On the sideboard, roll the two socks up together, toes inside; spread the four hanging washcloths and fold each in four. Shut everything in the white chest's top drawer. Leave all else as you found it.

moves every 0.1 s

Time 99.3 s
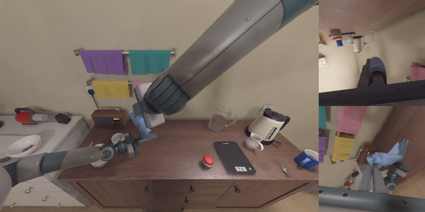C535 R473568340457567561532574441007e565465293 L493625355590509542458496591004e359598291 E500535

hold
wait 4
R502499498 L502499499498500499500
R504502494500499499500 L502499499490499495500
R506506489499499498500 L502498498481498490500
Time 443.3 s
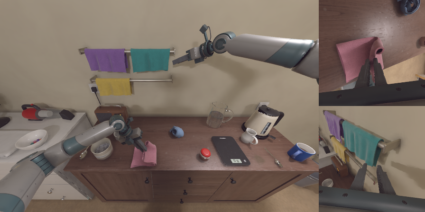C535 R523534420439543567574500567030e619515310 L475652348545589499589455499011e375606302 E500535

hold
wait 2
L497500499500500499500
L493502499500500498500
L489505499500500497500
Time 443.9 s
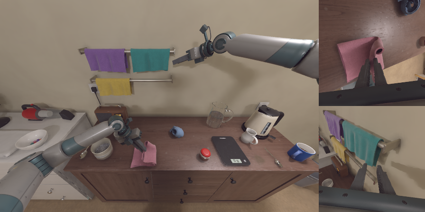C535 R523534420439543567574500567030e618515310 L473652348547588499588453499011e374606301 E500535

L486506499500500496500
L485507499501499496500
L484507499501499496500
L484508499501500496500
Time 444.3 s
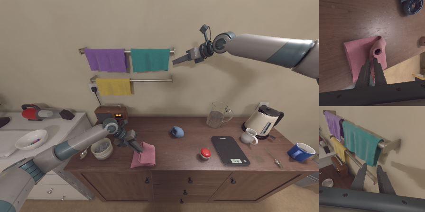C535 R523534420439543567574500568030e619516310 L468655348551586500586449499011e369607295 E500535

L484508499500500496500
L485509499500500497500
L486509499500500497500
L487510499500500497500
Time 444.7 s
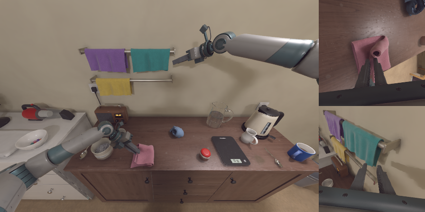C535 R523534420439543567574500567030e619516310 L463659348555584499584445499011e365607290 E500535

L487510498500500497500
L489507498500500497500
L492505499
L495503499
